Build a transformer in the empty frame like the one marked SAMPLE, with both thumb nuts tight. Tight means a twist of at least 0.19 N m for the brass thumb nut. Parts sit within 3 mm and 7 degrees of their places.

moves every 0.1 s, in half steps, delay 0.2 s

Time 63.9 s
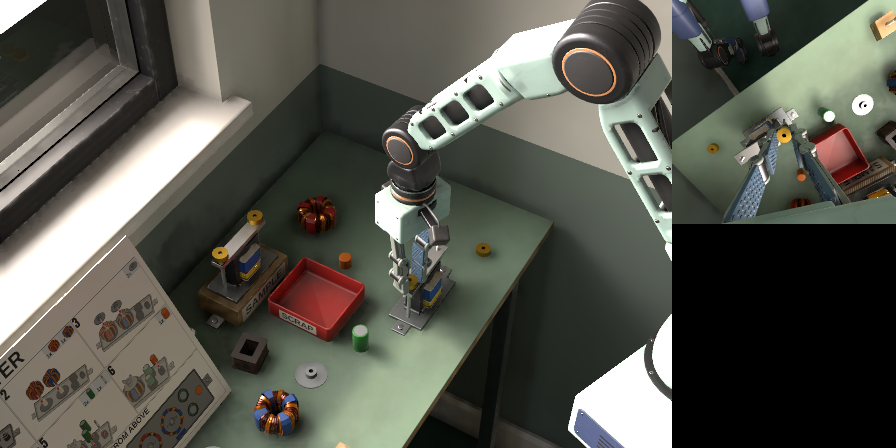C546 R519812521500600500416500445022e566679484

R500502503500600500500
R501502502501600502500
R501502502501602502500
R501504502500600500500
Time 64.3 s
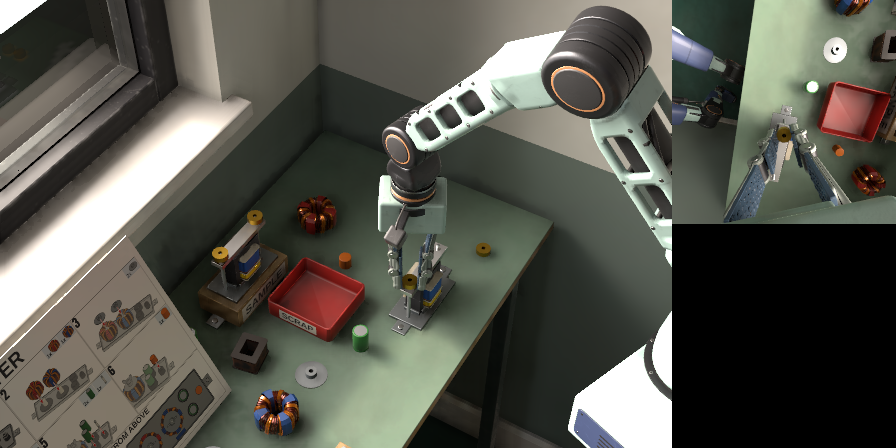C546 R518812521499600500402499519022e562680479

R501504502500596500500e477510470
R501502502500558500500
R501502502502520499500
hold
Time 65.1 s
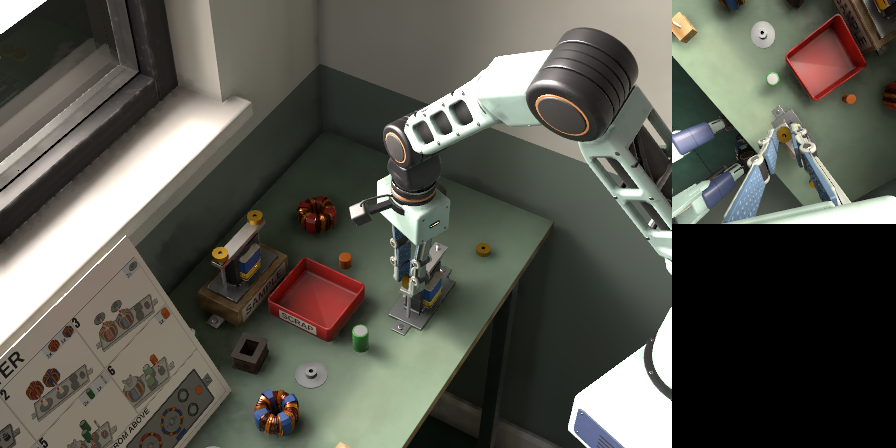C546 R518812521499600501441499581022e558681472

R502500499500406500500
R500500500500396500500
R500500500500394500500
R499500498500394500500
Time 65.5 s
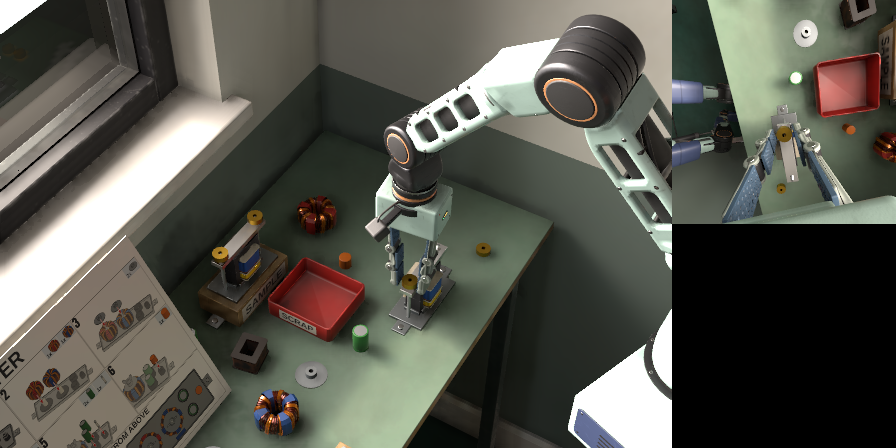C546 R519813522499600500411499545031e560680476

R499500498500392500500
R500498500500390500500
R500498500500392500500
R500500500500392500500
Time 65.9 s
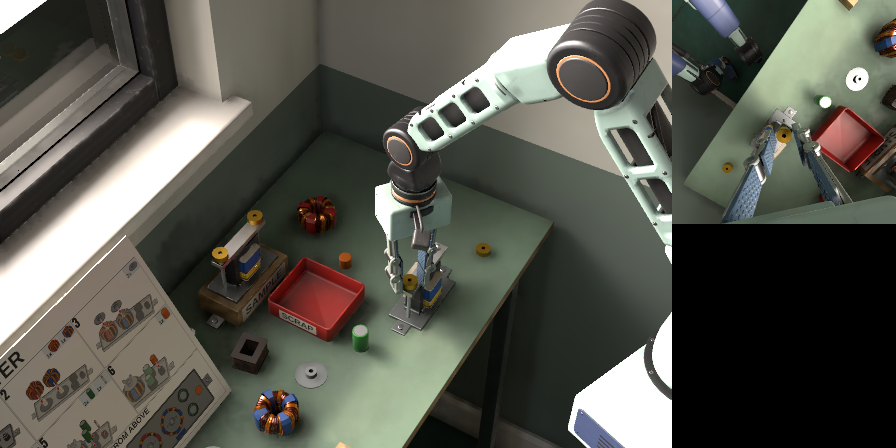C546 R519813521499600500406499466031e564679482

R500500500500394500500
R500500500500394500500
R500500500500392500500
R500500500500394500500
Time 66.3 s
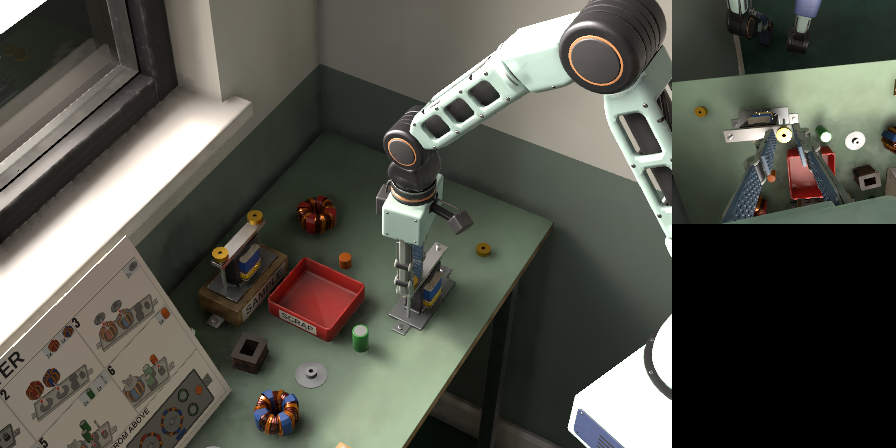C546 R519813522500600500471500404031e568679487

R500500500500394500500
R500500500500394500500
R500500500500392500500e512502519
R500500500500394500500
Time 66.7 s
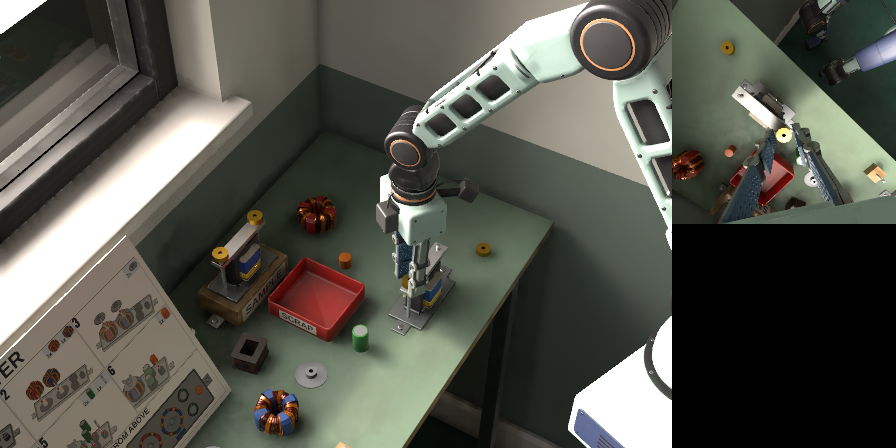C546 R519813522500600500541501409031e572679493

R500500500500392500500
R498500501500394500500
R500500500501392502500
R500500500501394502500
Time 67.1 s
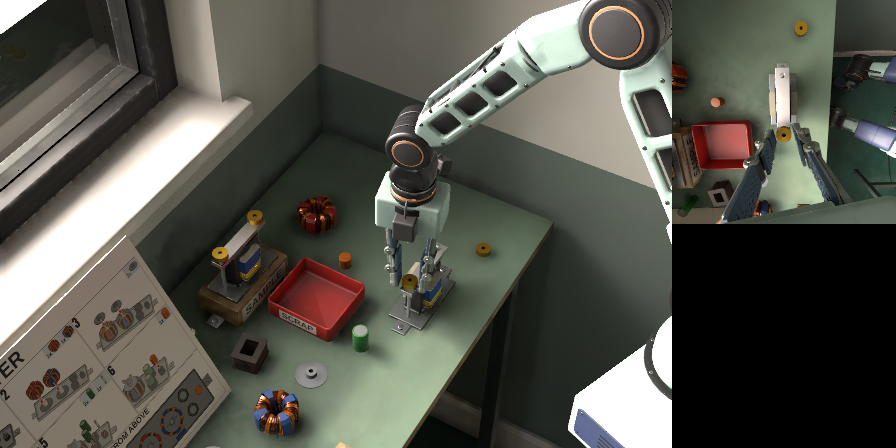C546 R519813522500600500595500468031e575680498

R500500500500400500482
R500500500500430500500
R500500500500468500500
R500500500500494500500
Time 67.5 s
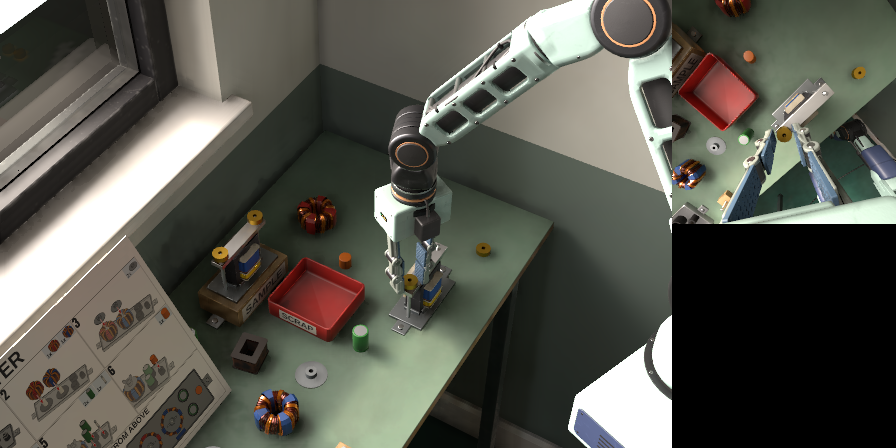C546 R518813522499600501586500551028e579681504

R500500500500518500500
R500500500500554500500
R500500500500584500500
R500500500500598500500
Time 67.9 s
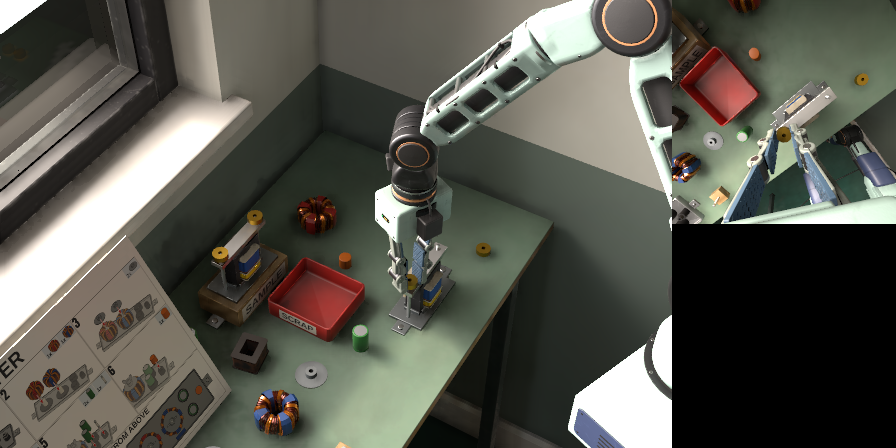C546 R519813522499600501587500549022e580681505

R500502500500602500500
R500502500500602500500
R500502500500602500500
R500502500500600500500
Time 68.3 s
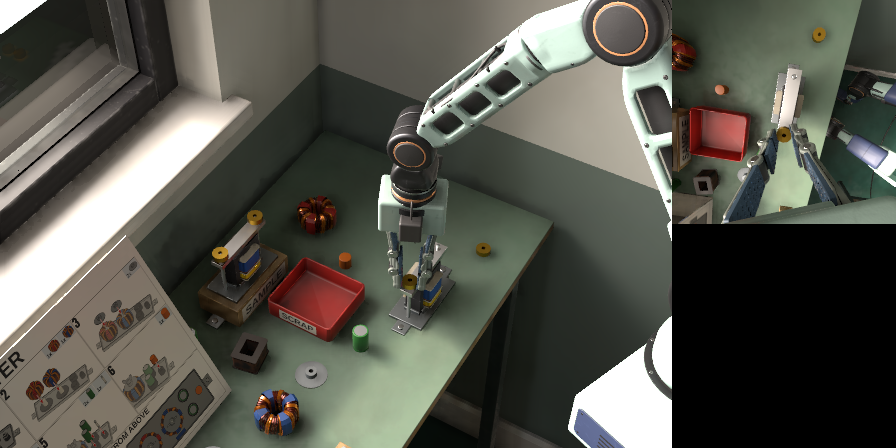C546 R519813522500600501597501477022e576680499

R500502500498600501500
R500502500498600501500
R500502500500600500500
R500502500500600500500
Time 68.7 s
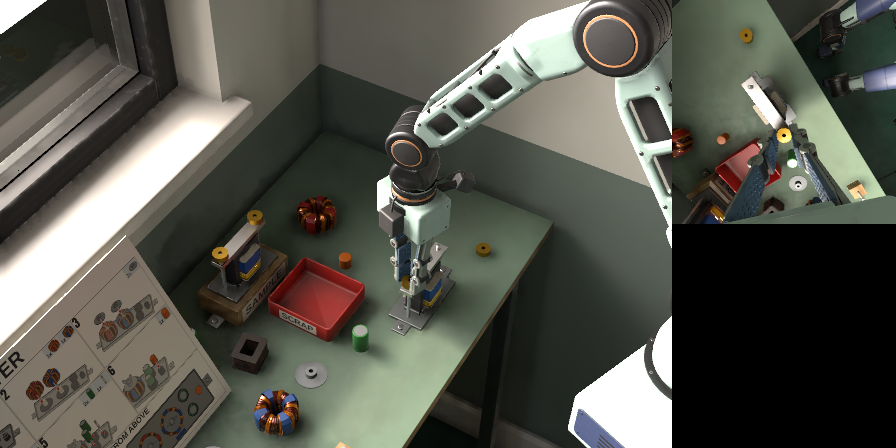C546 R519813522499600500554501416022e573679494

R500502500500600500500
R500502500500602500500
R500502500500600500500
R500502500500602500500
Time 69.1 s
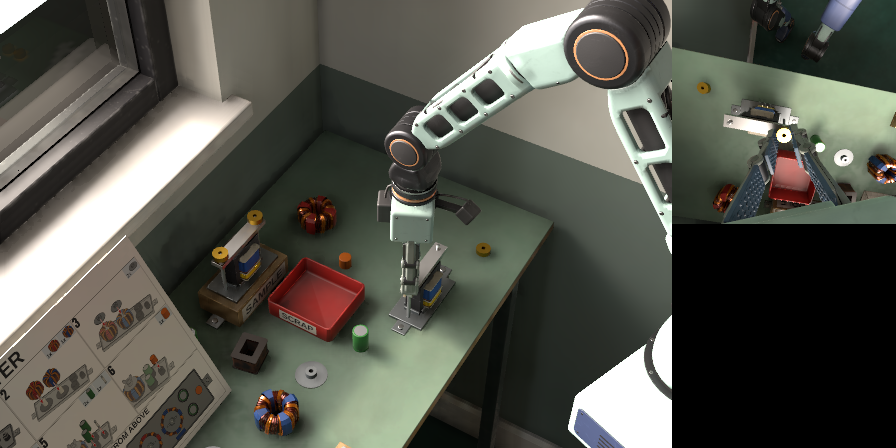C546 R519813522499600501480501402022e570678489

R500502500500602500500
R500502500498600501500e479504473
R500502500498600501500
R500502500500600500500
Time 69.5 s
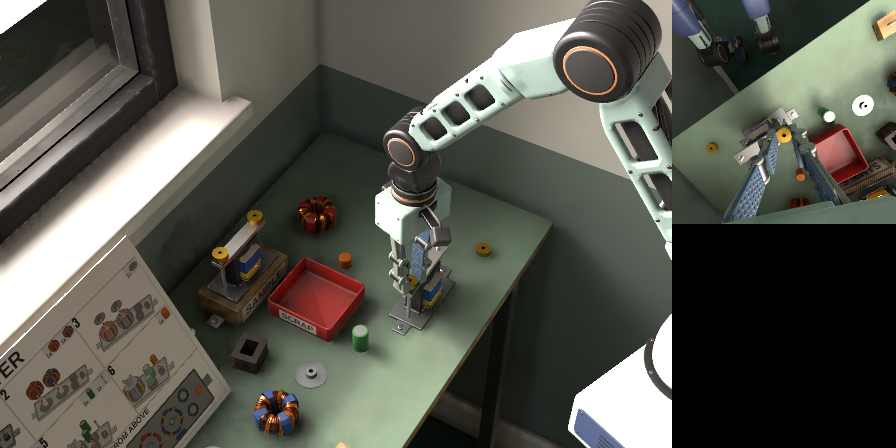C546 R519813521499600501417500444022e566679484

R501502502500594500500
R501502502500558500500
R501502502500520500500
hold
